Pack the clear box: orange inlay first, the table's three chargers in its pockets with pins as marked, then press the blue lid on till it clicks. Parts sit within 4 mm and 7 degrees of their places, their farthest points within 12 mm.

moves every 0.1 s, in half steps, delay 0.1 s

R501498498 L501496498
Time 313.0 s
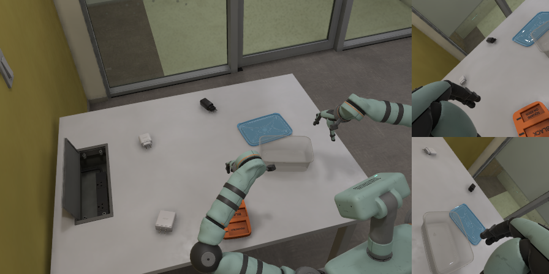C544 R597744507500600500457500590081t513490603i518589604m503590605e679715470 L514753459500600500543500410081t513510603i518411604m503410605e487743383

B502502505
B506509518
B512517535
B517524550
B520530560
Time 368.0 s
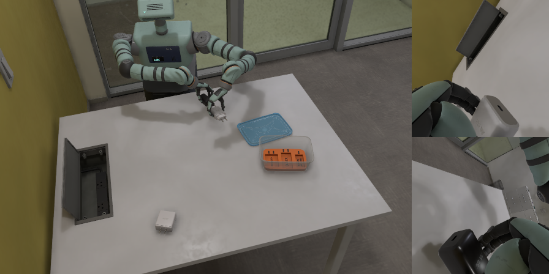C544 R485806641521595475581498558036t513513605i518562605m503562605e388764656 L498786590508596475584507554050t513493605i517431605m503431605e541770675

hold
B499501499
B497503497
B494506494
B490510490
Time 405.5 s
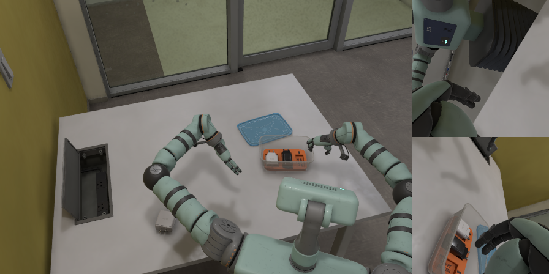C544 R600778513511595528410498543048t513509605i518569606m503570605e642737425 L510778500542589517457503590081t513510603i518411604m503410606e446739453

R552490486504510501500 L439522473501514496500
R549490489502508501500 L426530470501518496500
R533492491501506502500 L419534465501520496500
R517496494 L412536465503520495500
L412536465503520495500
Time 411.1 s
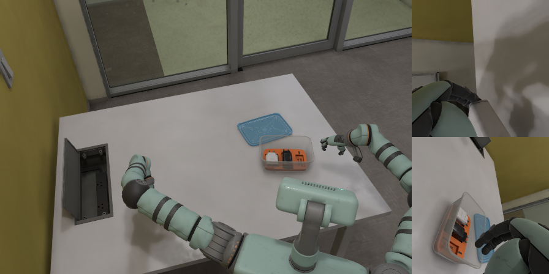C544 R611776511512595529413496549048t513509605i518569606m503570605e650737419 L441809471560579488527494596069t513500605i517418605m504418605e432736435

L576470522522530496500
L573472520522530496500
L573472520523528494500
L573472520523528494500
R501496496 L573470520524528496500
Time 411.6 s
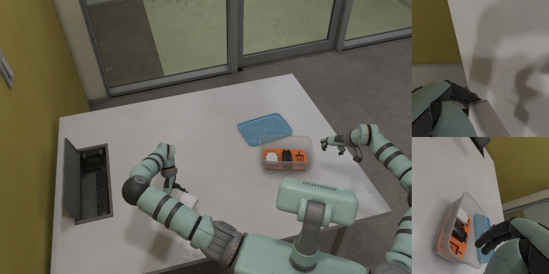C544 R611776511512595529413496549048t513509605i518569606m503570605e650737419 L461801478559580488552474581069t513500605i517418605m504418605e433732435

L576472522524528496500t500465496i500524500m500514499
L576472522524528496500
L573472520524528496500
L575472520523528494500
L576470522523528494500e521506532
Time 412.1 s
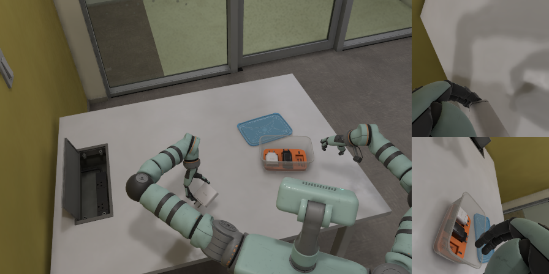C544 R611776511512595529413496549048t513509605i518569606m503570605e650737419 L483794485559580490571455553069t512500605i518419605m504418605e436734441

L576470522526526495500e526506537
L577472519526526495500
L577472519526528495500
L575470520526526495500
L577470519526526495500
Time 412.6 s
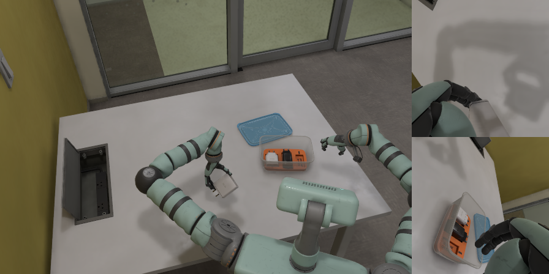C544 R611776511512595529413496549048t513509605i518569606m503570605e650737419 L504787491559580493579443521069t512500605i518419605m504418605e443736450

L577472519526526495500
L577472519526526495500
L577472519528526495500t503465496
L575472520528524495500
L574474522528524495500
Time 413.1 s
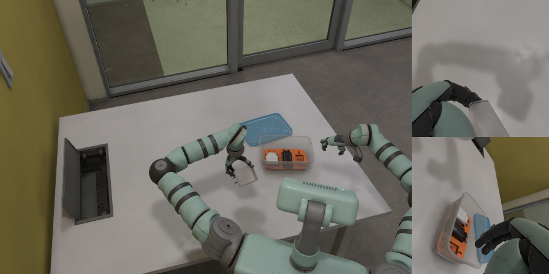C544 R611776511512595529413496549048t513509605i518569606m503570605e650737419 L524781497561579497579439489069t512500605i518419605m504418605e452738458

L572478523528526495500
L571482525528526495500
L567486526527526493500
L563490529527526493500
L559494530525526493500
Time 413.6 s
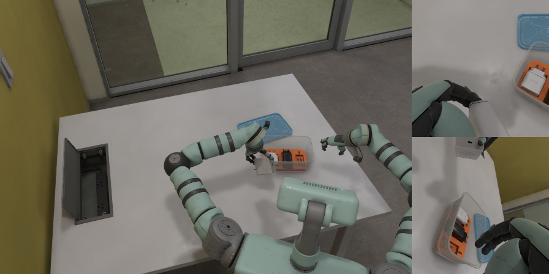C544 R611776511512595529413496549048t513509605i518569606m503570605e650737419 L545776505565576502567443453069t512500605i518419605m504418605e465740467

L556496531525526493500
L554498533527526493500
L552502534527524493500
L551506536527526493500
L547508537525526493500
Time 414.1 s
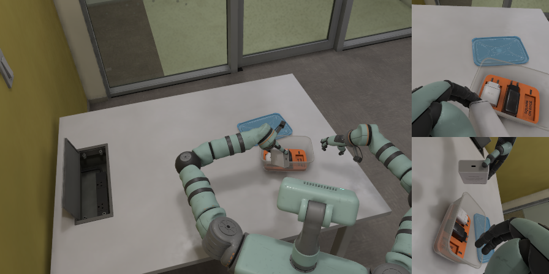C544 R611776511512595529413496549048t513509605i518569606m503570605e650737419 L560775514569572503551454428069t512500605i518419605m504418605e472743470

L545510538525526493500
L544512540527526493500
L542516543527526493500
L540518543525526493500
L538520544525528491500
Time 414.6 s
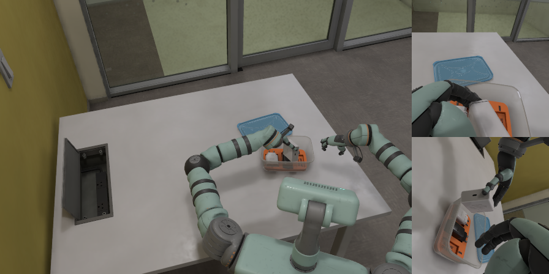C544 R611776511512595529413496549048t513509605i518569606m503570605e650737419 L573779525574568501528471408069t512500605i518419605m504418605e479751472

L536522544525528491500
L534524545525526493500
L531522541523524494500
L526520537521520493500
L518516528515516494500
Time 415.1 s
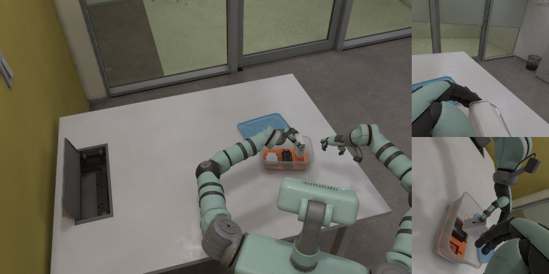C544 R611776511512595529413496549048t513509605i518569606m503570605e650737419 L584785537577563496501492400069t512500605i518419605m504418605e489760473

L509510518510510497500
L500504508
L498500501
hold
hold
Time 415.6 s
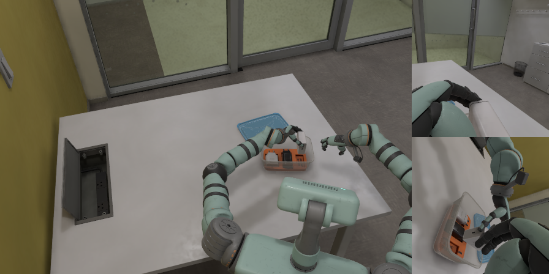C544 R611776511512595529413496549048t513509605i518569606m503570605e650737419 L587788542578562494492500400069t512500605i518419605m504418605e494763473

hold
hold
L497496497
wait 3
L502510493504500499500
L504526493506500500500
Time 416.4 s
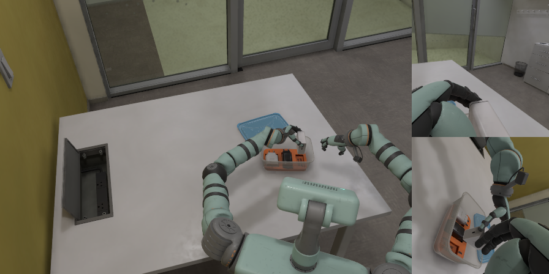C544 R611776511512595529413496549048t513509605i518569606m503570605e650737419 L587788542578562494493500400069t512500605i518419605m504418605e494763473

L506540492506500500500t504465496i499524500
L506550492508500500500
L508552490509498502500
L506550490507498502500e519540487
L504542493504500501500e518534489
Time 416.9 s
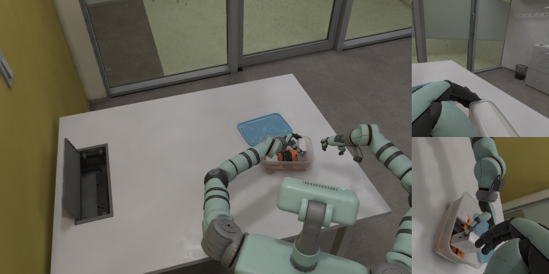C544 R611776511512595529413496549048t513509605i518569606m503570605e650737419 L589800541578563499493507400069t514500605i517419605m503419605e495771471

L502530493e514520492
L500520492t501465496m500513500
L499510488
L498506492494500502500
L501502502488500501500
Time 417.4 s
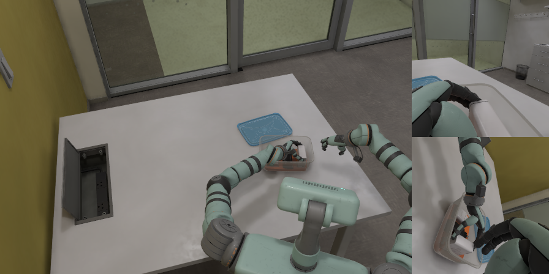C544 R611776511512595529413496549048t513509605i518569606m503570605e650737419 L589809540578563499493508401069t514500605i517419605m503418605e497776469

L501502504488500501500
L501502502492500500500t500465496
L500500500
hold
hold
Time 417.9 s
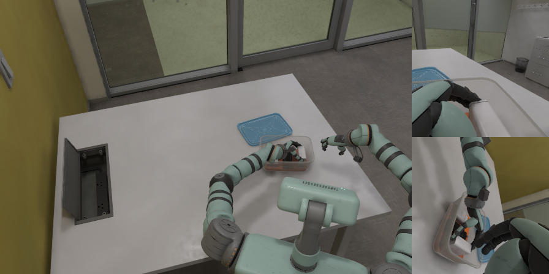C544 R611776511512595529413496549048t513509605i518569606m503570605e650737419 L590810541578563494493500400069t513500605i517419605m503418606e499774470

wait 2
Lt500482500i500512501m500507500
Lt501500500i500501500m500501500
Lt500501500i500499500m500499500
Lt500501500i500498500m500498500
Lt500501500i500498500m500497500
Lt500501500i500498500m500497500
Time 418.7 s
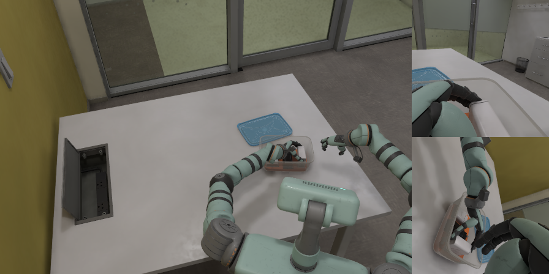C544 R611776511512595529413496549048t513509605i518569606m503570605e650737419 L589810541577563495493500400075t513504604i517416605m503416606e499774470

Lt500505500i500496500m500496500
Li500498500m500498500
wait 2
L499496496
hold
L499496496
hold
L499490496
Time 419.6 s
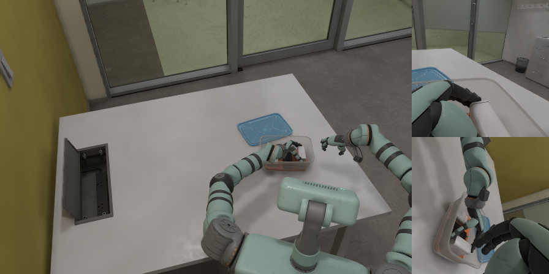C544 R611776511512595529413496549048t513509605i518569606m503570605e650737419 L589810541577563495493500400081t513508604i517413605m503413606e500774470

L499478496
L497464497
L493450498
L493448498
L493458498
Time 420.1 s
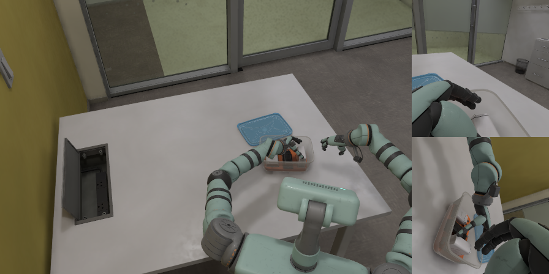C544 R611776511512595529413496549048t513509605i518569606m503570605e650737419 L588802542577563495493500400081t513508604i517413605m503413606e498771471

L495472497
hold
hold
hold
B501498502
B503491507
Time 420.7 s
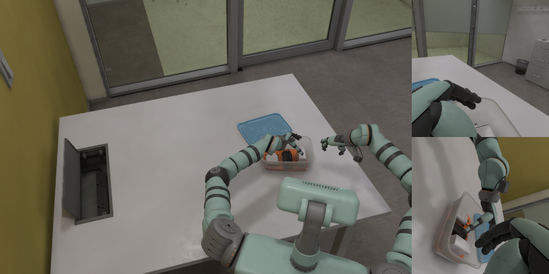C544 R611776511512595529413496549048t513509605i518569606m503570605e650737419 L588798542577563495493500400081t513508604i517413605m503413606e496768472

L501496496 B507482513
B511473520
B514464527
B517456533
B521450538
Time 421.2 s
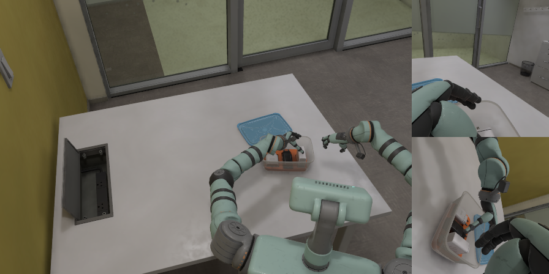C544 R614776515510595530410496544048t513509605i518569606m503570605e659737426 L589798544578563499499500400081t513508604i517413605m503413606e502768469

B523445542
B524442545
B526439547
B527438548
B526438547
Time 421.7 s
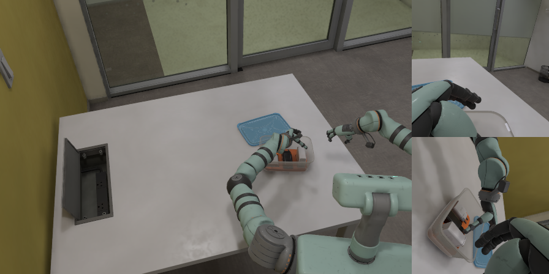C544 R621776526505595531404496529048t513509605i518569606m503570605e680737446 L591798551577563512515500401081t513508604i517413605m503413606e518768463

B524441545
B523444543
B521449539
B519455534
B516462529
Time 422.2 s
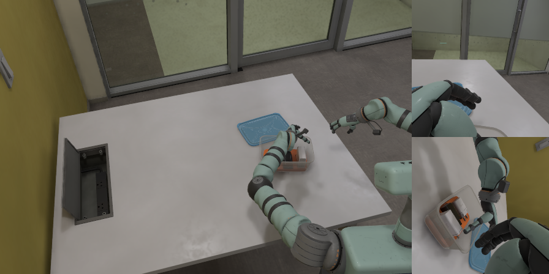C544 R627776539500595532401495512048t513509605i518569606m503570605e698737469 L594798559573563525531500405081t513508604i517413605m503413606e535768459

B512470523
B508479516
R496494493502500499500 B504489509
hold
R494496493
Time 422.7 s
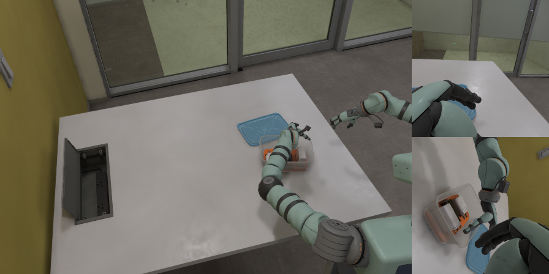C544 R629776546497595532400495504048t513509605i518569606m503570605e705737482 L594798563571563530539500408081t513508604i517413605m503413606e543768458

hold
hold
hold
hold
hold
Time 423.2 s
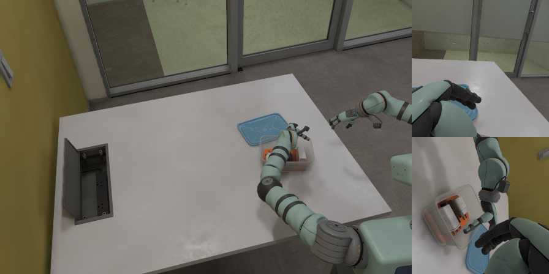C544 R628776546497595532400496504048t513509605i518569606m503570605e705737481 L593798562572563530539500408081t513508604i517413605m503413606e543768458

hold
hold
B500498502
B500495506
B500490510
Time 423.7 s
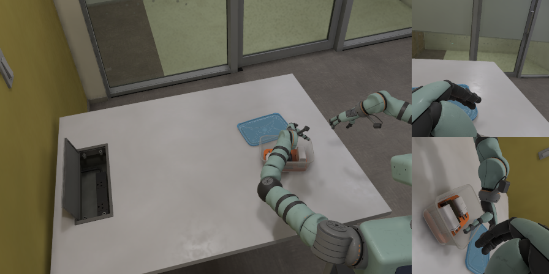C544 R628776546497595532400496504048t513509605i518569606m503570605e705737482 L592798562571563531539500408081t513508604i517413605m503413606e543768457

B500486515
B500482520
B500478524
B500474528
B500470532
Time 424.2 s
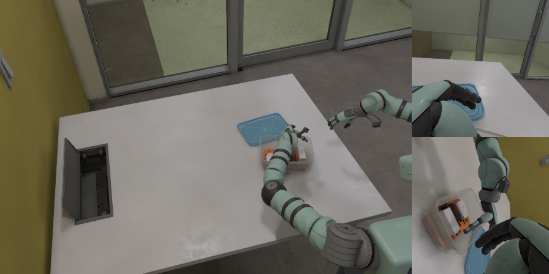C544 R626776546495595532400496498048t513509605i518569606m503570605e707737487 L590798560569563535545500411081t513508604i517413605m503413606e547768453

B500466537
B500462541
B500459545
B500456548
B501452552
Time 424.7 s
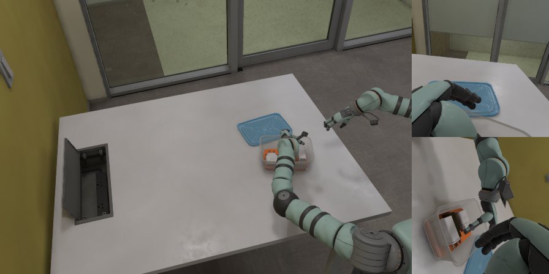C544 R621776545491595531401496483048t513509605i518569606m503570605e710737498 L583798554564563545557500418081t513508604i517413605m503413606e557768441

B501449556
B502446559
B502443562
B502440565
B502438567
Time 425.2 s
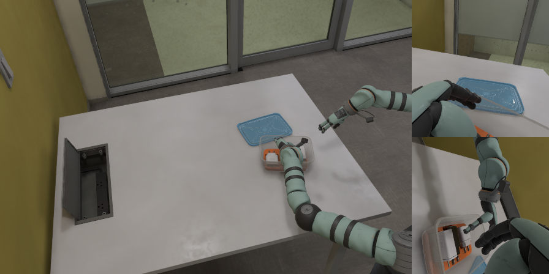C544 R614776542484595528407496462048t513509605i518569606m503570605e711737516 L575798543552563557574500433081t513508604i517413605m503413606e574768428

B502436569
B502434572
B503432574
B503431575
B503429577
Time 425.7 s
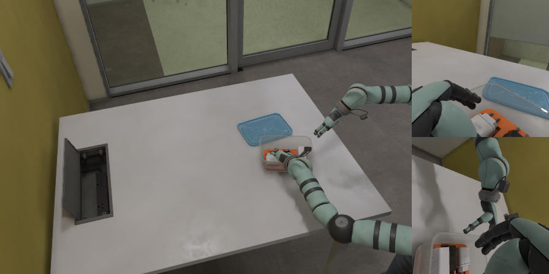C544 R607776538477595523421496439048t513509605i518569606m503570605e707737539 L570798528535563569589500455081t513508604i517413605m503413606e599768416

B503428579
B503427580
B503426581
B504426581
B504426580
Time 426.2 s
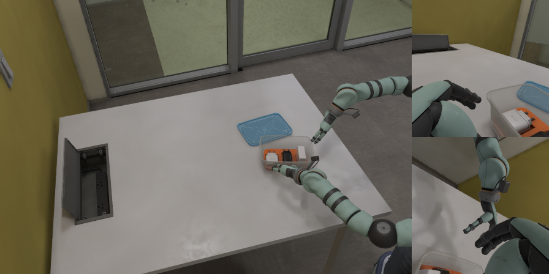C544 R601776530471595515443496418048t513509605i518569606m503570605e696737561 L568798510512563577599500484081t513508604i517413605m503413606e630768412

B503425581
B503425581
B503426580
B503427580
B504428579
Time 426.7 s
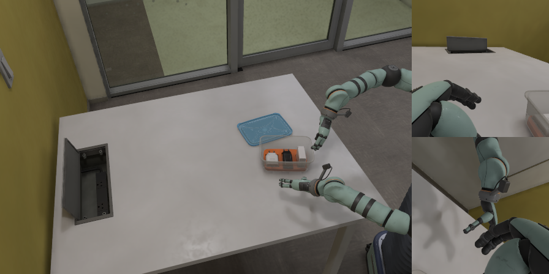C544 R597776521468595504474496404048t513509605i518569606m503570605e674737583 L573798490486563576598500518081t513508604i517413605m503413606e666768420

B504429577
B503430576
B502432574
B502434572
B503436570
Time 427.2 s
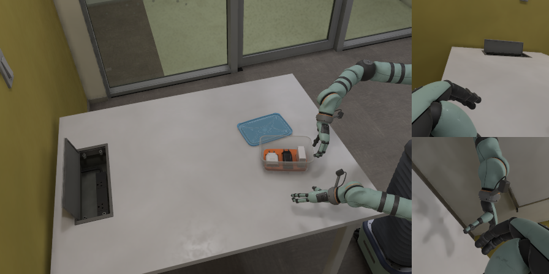C544 R596776513468595496500496400048t513509605i518569606m503570605e656737592 L581798477467563570590500543081t513508604i517413605m503413606e687768431

B503438568
B502440565
B501443562
B501446559
B501449555
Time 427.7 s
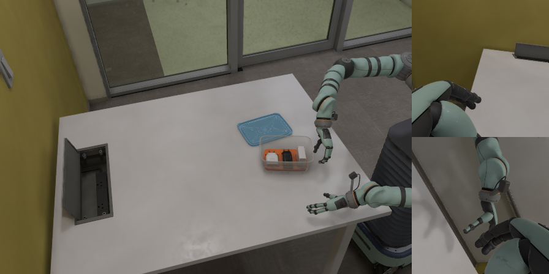C544 R597776504470595488526496403048t513509605i518569606m503570605e636737596 L592798466450563559576500565081t513508604i517413605m503413606e706768449

B501452552
B501456549
B501459545
B501462541
B500466537
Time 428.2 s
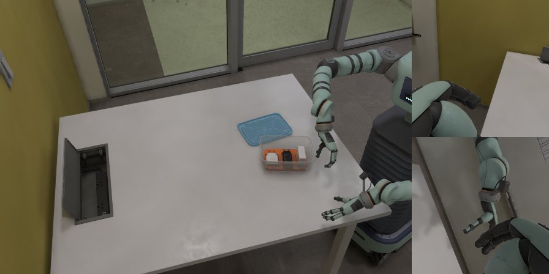C544 R599776498473595482544496410048t513509605i518569606m503570605e619737596 L602798460439563548562500578081t513508604i517413605m503413606e717768465

B500470533
B500473529
B500477524
B500482520
B500486515
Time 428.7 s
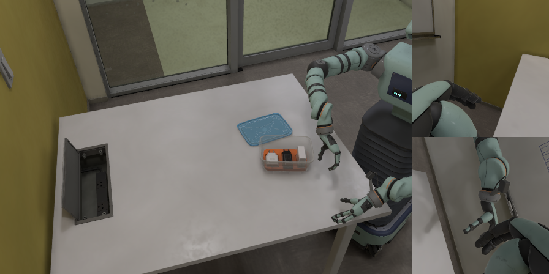C544 R601776495475595479554496416048t513509605i518569606m503570605e609737595 L608798457434563540552500585081t513508604i517413605m503413606e722768477

B500490511
B500494506
hold
hold
hold
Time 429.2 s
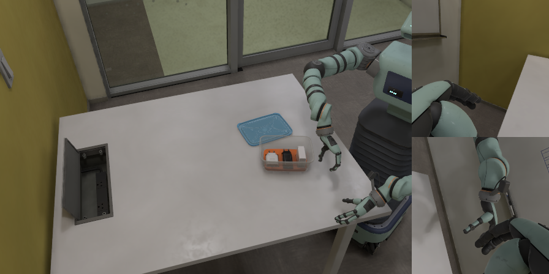C544 R602776494476595478557496418048t513509605i518569606m503570605e606737594 L610798456432563538549500587081t513508604i517413605m503413606e723768480

hold
Rt500497500i499504500m500494498
Rt500491500i497511500m501479488
Rt500485499i496516499m501470472
Rt500484499i496515498m501477466
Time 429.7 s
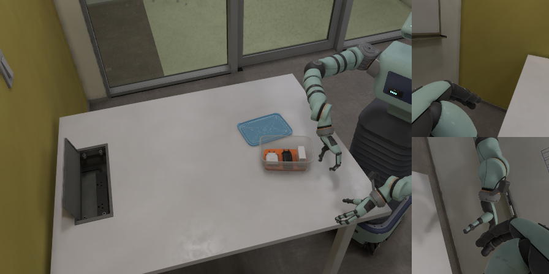C544 R602776494476595478557496418050t512504605i516577606m504555598e606737594 L610798456432563538549500587081t513508604i517413605m503413606e723768480

Rm501488471
Rt500494499
Rm501499493
hold
R500498506t500508501i499497501m500500499
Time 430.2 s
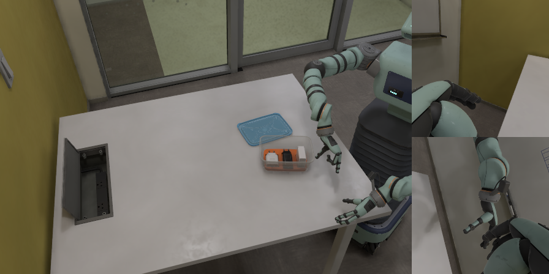C544 R602776494476595478557496418061t512490603i513589604m505537564e606737594 L610798456432563538549500587081t513508604i517413605m503413606e723768480

R494500518501502498500t500511498i499491500
R486502535t500511494i500489496
R475506556503502495500t500512488i500489491
R466510575504504491500t500511488i500489487
R459514587504506491500t501512492i501490491
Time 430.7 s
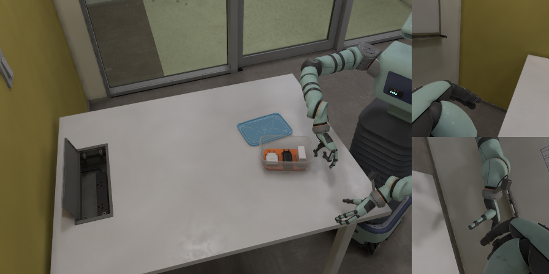C544 R599777501478595480556496417040t513504598i513576601m505537563e603737601 L610798456432563538549500587081t513508604i517413605m503413606e723768480

R454514595506506490500t501511496i501490495
R455514597505506488500t501507499i501490499
R457516596505506488500i500495500
R457516598505506488500i501495500
R457516598505506486500i501496500
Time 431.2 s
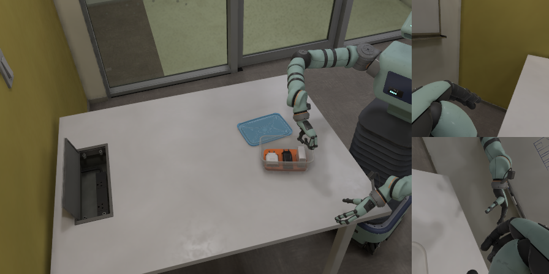C544 R587782526486598484551493414019t514518591i514561592m505537563e596740623 L610798456432563538549500587081t513508604i517413605m503413606e723768480

R457518598503506487500t500501500
R459518597503506489500t500503500
R461518597503506487500t500501499i500498499
R461520597501506487500t500505498i500495498m500500498
R463526596501504489500t500502500i499500500m500499500
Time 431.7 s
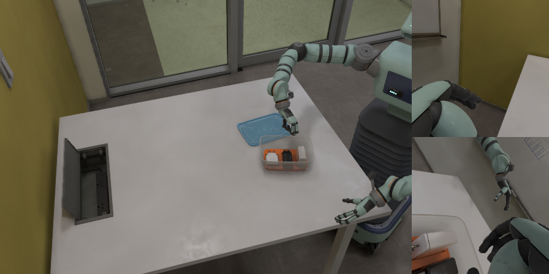C544 R575788553497599487544490411014t514520591i515556592m505537563e597742643 L610798456432563538549500587081t513508604i517413605m503413606e723768480

R465528596502504491500t500500501i499502501
R467532595500506494500t500500501m500500501
R468538593501504496500i500501500
R468540591501504496500
R467542589
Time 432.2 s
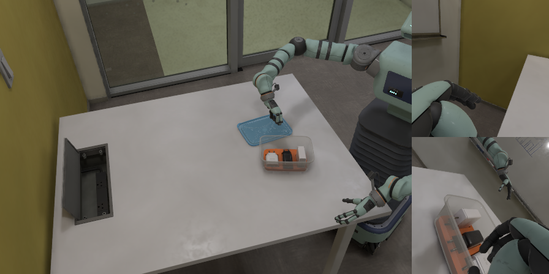C544 R565797579504599487539486409012t514522591i514557592m505536563e600744658 L610798456432563538549500587081t513508604i517413605m503413606e723768480

R469544589501504498500
R469544589
R470546591500504500500
R473546586501504502500
R475544577
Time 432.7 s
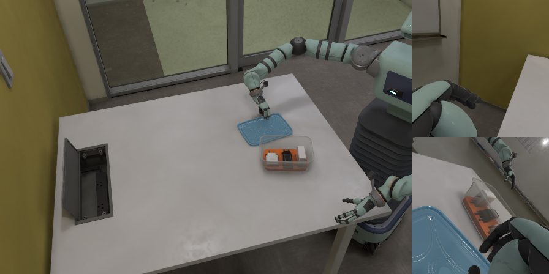C544 R555812607506599486535485408012t514522591i514557591m505536563e603749665 L610798456432563538549500587081t513508604i517413605m503413606e723768480

R479536563502502501500
R487526547
R493516529
R499506513501500502500
hold
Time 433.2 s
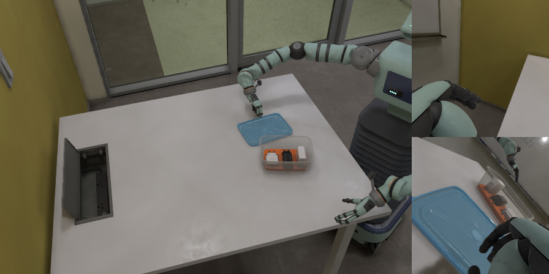C544 R550820620505599487534486407012t514522591i514557591m505536563e603754663 L610798456432563538549500587081t513508604i517413605m503413606e723768480

hold
hold
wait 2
R503494497
hold
hold
